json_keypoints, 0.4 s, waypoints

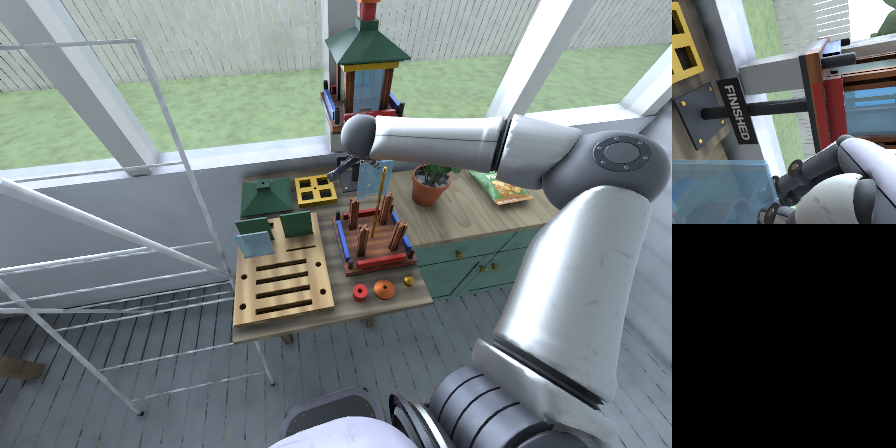R 576 -248 1064, 4 -50 -87, 99 -10 11, 0, tips 12 33 104, 21 43 106, 5 45 105, -8 37 47. Base. Head -15 51. Camera 124 -22 1440, 61 -17 -78, -27 -96 0
{"arm": {"points": [570.5, -188.7, 1168.1, 565.7, -247.5, 1063.1, 585.5, -249.5, 1065.3], "thumb": [12.0, 33.4, 104.0], "index": [20.7, 43.4, 105.9], "middle": [5.3, 44.9, 105.4], "ring": [-8.3, 36.5, 46.6]}, "base": [0.0, 0.0, 0.000], "head": [-0.269, 0.890]}

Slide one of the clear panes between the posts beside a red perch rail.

{"arm": {"points": [570.4, -189.0, 1105.5, 565.6, -247.7, 1000.5, 585.4, -249.8, 1002.7], "thumb": [21.0, 71.4, 79.0], "index": [12.7, 19.4, 91.9], "middle": [3.4, 26.2, 93.5], "ring": [-8.3, 36.6, 46.6]}, "base": [-0.1, 0.1, 0.000]}
